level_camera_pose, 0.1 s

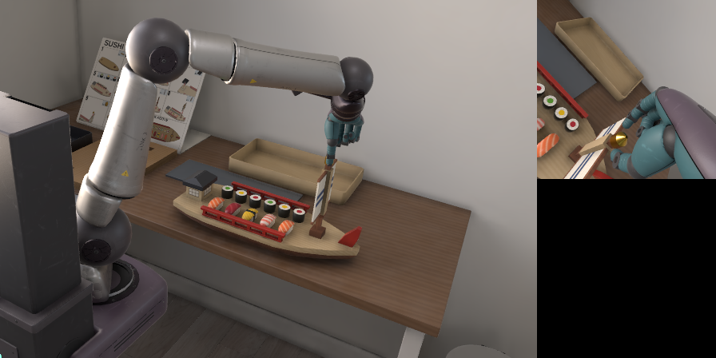R 184 469 1051, 0 100 0, 18 -1 98, 19, tips 15 23 124, 15 70 126, 7 44 74, -10 40 66, -21 39 59. Base. Camera 721, 5 46 89, 100 -10 0
R546617513500600500518499598019t500500500i500500500m500500500r500500500l500500500 B500500500

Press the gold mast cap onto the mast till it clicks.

R546616513500600501518499598031t500489500i500511500r500500499
